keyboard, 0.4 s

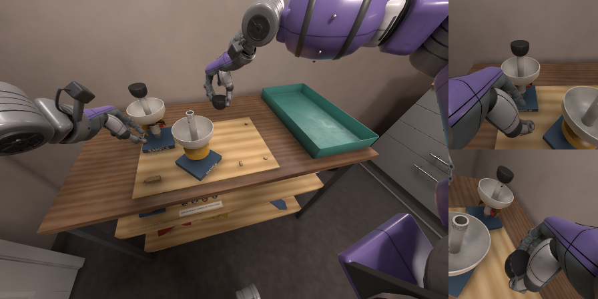R -17 233 434, -1 100 1, -76 -1 65, 43, tips 15 13 124, 24 71 125, 6 71 125, -10 41 58. L -222 265 300, 46 85 26, 49 0 -87, 16, tips 15 -25 124, 15 -69 126, 7 -44 74, -10 -40 66. Base. Head -24 47. Camera 447, 0 73 68, 100 0 0

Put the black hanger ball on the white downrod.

R> a48 r43 s62 q12 x15 ring 0 1 -2
